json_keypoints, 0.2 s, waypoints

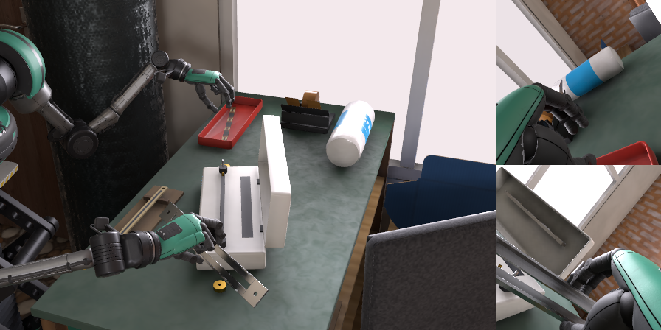R 645 -205 131, 44 42 -79, 57 54 61, 34, tips 15 21 124, 24 70 125, 6 70 125, -10 43 56, -22 42 51. L 550 478 118, 45 -2 -89, -89 1 -45, 31, tips 15 -24 125, 24 -69 126, 6 -70 126, -10 -40 66, -22 -39 60. Base. Camera 854 -1092 847, -12 85 -50, 99 14 -1
{"right": {"points": [591.3, -256.2, 225.3, 629.3, -219.9, 114.1, 660.1, -190.7, 147.1], "thumb": [14.9, 21.3, 124.4], "index": [23.9, 70.0, 125.3], "middle": [6.4, 70.3, 125.3], "ring": [-9.8, 43.4, 55.7], "little": [-22.0, 42.1, 50.6]}, "left": {"points": [495.6, 479.9, 225.0, 527.1, 478.1, 106.4, 572.5, 477.5, 129.4], "thumb": [14.6, -23.6, 124.7], "index": [23.8, -69.3, 125.9], "middle": [6.2, -69.6, 125.5], "ring": [-9.8, -40.1, 65.8], "little": [-21.5, -38.8, 60.0]}, "base": [0.0, 0.0, 0.000]}

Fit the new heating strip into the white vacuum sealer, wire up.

{"right": {"points": [591.4, -256.8, 227.2, 632.5, -217.3, 119.7, 655.4, -195.5, 143.9], "thumb": [19.0, 57.1, 111.7], "index": [21.9, 52.9, 120.4], "middle": [6.4, 55.0, 119.2], "ring": [-9.9, 43.7, 55.5], "little": [-21.7, 42.1, 50.6]}, "left": {"points": [480.1, 407.7, 240.1, 529.5, 403.4, 127.8, 571.2, 400.9, 158.1], "thumb": [14.9, -23.3, 124.7], "index": [23.8, -69.4, 125.9], "middle": [6.2, -69.7, 125.5], "ring": [-9.9, -40.3, 64.6], "little": [-21.3, -38.8, 60.1]}, "base": [-0.4, -0.7, 0.000]}
